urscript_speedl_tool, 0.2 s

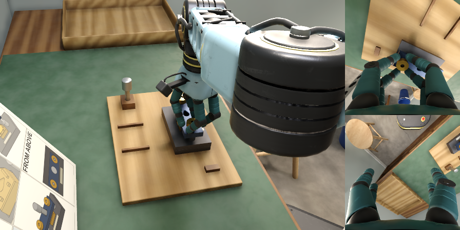R 139 219 935, 0 100 0, -47 0 -88, 112, tips 19 -66 131, 19 66 131, -19 66 131, -19 -66 131. L 62 448 537, 0 100 0, -61 0 79, 10, tips 18 14 131, 19 -12 130, -19 -12 131, -19 12 131. Camera 1334, 3 63 78, 100 -4 0

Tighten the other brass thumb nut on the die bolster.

speedl(in_tool([0.000, 0.002, 0.000, 0.00, 0.00, 0.00]), a=5) # right
rq_move(0) # right
set_thumb([0.000, 0.000, 0.000]) # right
set_index([0.000, 0.000, 0.000]) # right
set_middle([0.000, 0.000, 0.000]) # right
set_ring([0.000, 0.000, 0.000]) # right
speedl(in_tool([0.001, -0.001, 0.001, 0.01, 0.00, -2.18]), a=5) # left
rq_move(219) # left
set_thumb([0.000, 0.000, 0.000]) # left
set_index([0.000, 0.000, 0.000]) # left
set_middle([0.000, -0.002, 0.000]) # left
set_ring([0.000, 0.008, 0.002]) # left
